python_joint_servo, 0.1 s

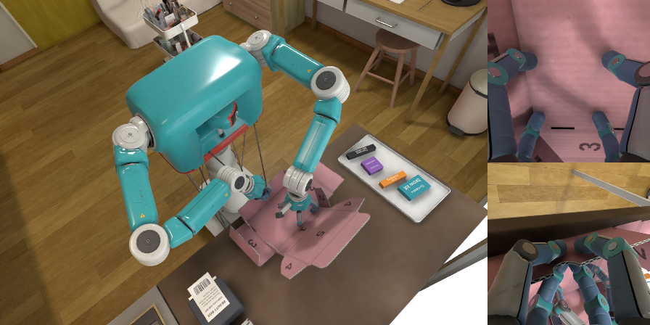R joints 73 43 -81 127 59 -57 56, 341 -19 807, 13 47 -87, 63 64 44, 4, tips 0 -12 123, 16 0 122, 0 6 124, -7 0 124. L joints 99 21 -103 81 101 -62 122, 460 17 775, 1 1 -100, -69 -72 -2, 82, tips 0 48 122, 47 0 123, 0 -47 123, -47 0 123. Torso joints 363. Base. Camera 741 -309 1739, -49 28 -82, 66 74 -14
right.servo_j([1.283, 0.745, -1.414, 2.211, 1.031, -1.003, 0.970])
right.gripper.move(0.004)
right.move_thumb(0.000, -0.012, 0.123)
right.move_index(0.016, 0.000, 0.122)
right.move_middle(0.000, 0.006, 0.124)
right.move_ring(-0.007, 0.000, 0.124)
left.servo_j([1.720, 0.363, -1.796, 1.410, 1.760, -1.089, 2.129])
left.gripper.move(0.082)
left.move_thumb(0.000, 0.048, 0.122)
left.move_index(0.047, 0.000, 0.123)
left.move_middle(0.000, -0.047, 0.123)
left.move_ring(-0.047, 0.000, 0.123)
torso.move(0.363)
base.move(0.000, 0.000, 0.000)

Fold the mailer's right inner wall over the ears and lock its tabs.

right.servo_j([1.309, 0.751, -1.394, 2.071, 1.341, -0.944, 0.783])
right.gripper.move(0.000)
right.move_thumb(0.000, 0.012, 0.106)
right.move_index(-0.014, 0.000, 0.101)
right.move_middle(0.000, -0.026, 0.094)
right.move_ring(0.025, 0.000, 0.094)
left.servo_j([1.707, 0.360, -1.811, 1.420, 1.735, -1.059, 2.149])
left.gripper.move(0.081)
left.move_thumb(0.000, 0.047, 0.123)
left.move_index(0.048, 0.000, 0.123)
left.move_ring(-0.047, 0.000, 0.124)
